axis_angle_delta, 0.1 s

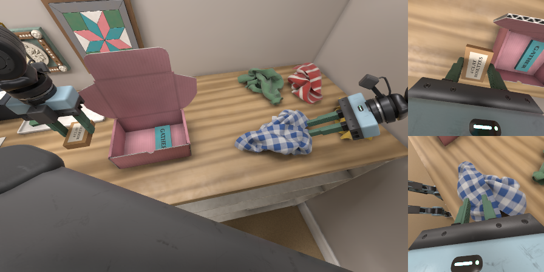R 564 -194 108, -5 71 -70, 100 8 0, 27. L 329 429 135, 0 1 -100, 49 -87 -1, 54. Base. Head 18 54. Camera 189 23 467, 56 18 -81, 31 -95 0

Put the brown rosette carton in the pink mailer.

right position: 0.0 0.0 0.0
left position: 2.2 -6.1 -0.7; rotation: -0.67 -0.22 0.71 0.7; gripper: 5.2
base: 0.0 0.0 0.0
